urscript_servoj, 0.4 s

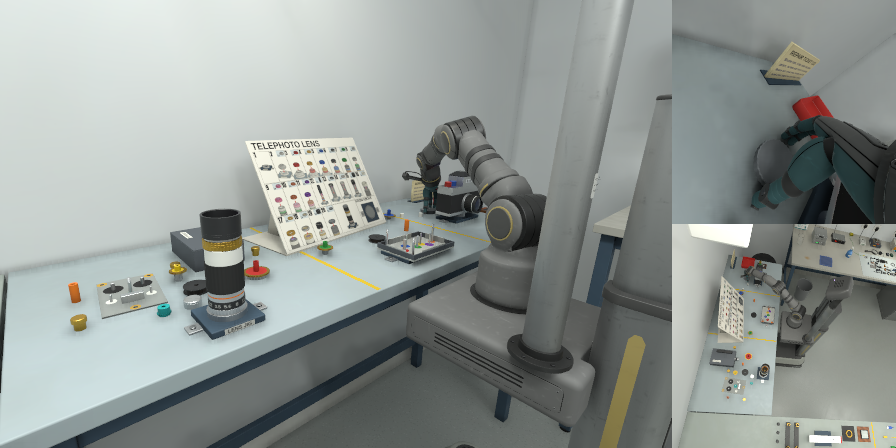R joints 21 49 -22 65 -9 39 45, 536 -382 15, 1 0 -100, 34 -94 0, 76, tips 12 -5 104, 20 83 105, 5 84 105. Torso joints 462. Base. Camera -222 712 314, 73 -63 -27, -65 -76 2
servoj([0.3736, 0.8500, -0.3769, 1.1351, -0.1654, 0.6725, 0.7789])
rq_move(16)
set_thumb([0.012, -0.005, 0.104])
set_index([0.020, 0.083, 0.105])
set_middle([0.005, 0.084, 0.105])
set_torso([0.462])
set_base([0.000, 0.000, 0.0000])

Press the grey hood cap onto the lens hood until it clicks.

rq_move(60)
set_thumb([0.012, 0.003, 0.104])
set_index([0.020, 0.074, 0.105])
set_middle([0.005, 0.076, 0.105])
